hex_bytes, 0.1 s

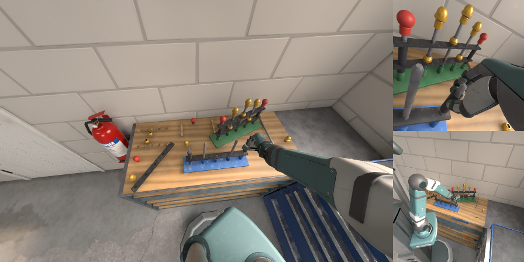R 263 583 325, -19 97 18, 47 -7 88, 12, tips 16 34 124, 24 61 125, 6 60 126. Base. Head 53 54. Camera 763, 0 81 58, 100 0 0

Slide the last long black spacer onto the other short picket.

7F17FE845800800800FFF800800800800800800800800800800800800800800
